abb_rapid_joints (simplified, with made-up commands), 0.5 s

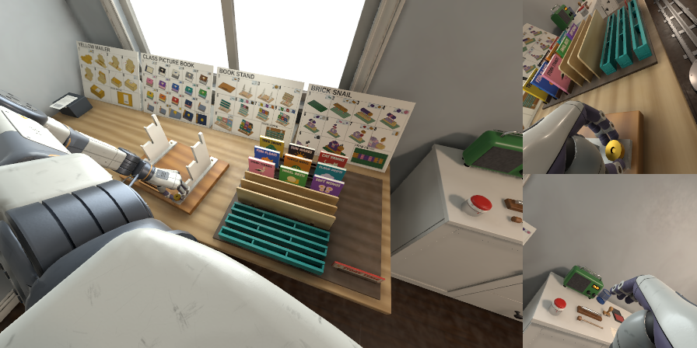R joints -29 64 31 130 36 -43 38, 501 -405 378, 53 0 -85, 85 0 53, 96, tips 15 -12 123, 21 106 124, 4 106 125, -13 107 122, -28 104 102. L joints -27 90 -39 78 3 40 44, 264 561 51, 1 -1 -100, -66 75 -1, 25, tips 16 -26 124, 24 -65 125, 6 -66 124, -9 -41 59, -22 -40 53. Torso joints 806. Base. Head 37 52. Camera 110 45 750, 49 36 -79, 60 -80 0
T_ROB_R: MoveAbsJ [-28.7,64.4,30.7,130.3,36.3,-42.7,37.6], v10, fine, tool0;
T_ROB_R: g_MoveTo 96.0;
T_ROB_R: Set_thumb [15.0,-12.1,123.0];
T_ROB_R: Set_index [21.1,105.7,124.2];
T_ROB_R: Set_middle [4.0,106.4,125.3];
T_ROB_R: Set_ring [-12.5,106.8,121.6];
T_ROB_R: Set_little [-28.1,104.4,102.2];
T_ROB_L: MoveAbsJ [-26.8,89.6,-38.7,77.7,2.9,39.8,44.3], v10, fine, tool0;
T_ROB_L: g_MoveTo 24.5;
T_ROB_L: Set_thumb [16.1,-25.9,123.7];
T_ROB_L: Set_index [23.5,-65.1,124.5];
T_ROB_L: Set_middle [6.3,-65.8,124.2];
T_ROB_L: Set_ring [-9.3,-40.6,58.7];
T_ROB_L: Set_little [-21.5,-40.4,53.0];
Set_torso [805.5];
Set_base [0.0,0.0,0.0];
Set_head [36.5,52.4];

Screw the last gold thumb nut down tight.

T_ROB_R: MoveAbsJ [-28.6,64.5,30.6,130.3,36.3,-42.8,37.6], v10, fine, tool0;
T_ROB_R: Set_thumb [14.9,-12.0,123.1];
T_ROB_R: Set_index [21.1,105.6,124.2];
T_ROB_R: Set_middle [3.9,106.3,125.3];
T_ROB_R: Set_ring [-12.6,106.7,121.6];
T_ROB_L: MoveAbsJ [-27.6,89.2,-37.2,77.3,1.0,40.4,44.2], v20, fine, tool0;
T_ROB_L: g_MoveTo 5.5;
T_ROB_L: Set_thumb [16.6,-40.7,119.8];
T_ROB_L: Set_index [22.6,-60.6,123.4];
T_ROB_L: Set_middle [6.3,-60.4,122.1];
T_ROB_L: Set_ring [-10.1,-40.4,61.2];
T_ROB_L: Set_little [-20.6,-40.3,55.8];
Set_base [-0.1,0.1,0.0];
